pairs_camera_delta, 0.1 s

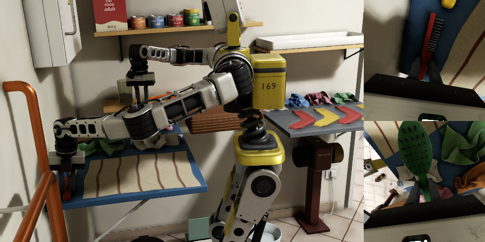R -163 -79 1525, 5 95 32, -99 2 10, 22. L -376 219 1207, -7 95 30, 97 -1 25, 21. Base. Camera 588, -5 -95 -31

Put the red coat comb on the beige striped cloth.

R: position x=+0 y=+0 z=+0 rotation rx=-0.1 ry=+0.0 rz=+0.0 grip=-9 | L: position x=+3 y=-7 z=-2 rotation rx=+0.0 ry=+0.1 rz=-0.1 grip=-9 | base forward=+0 left=+0 turn_left=+0.0
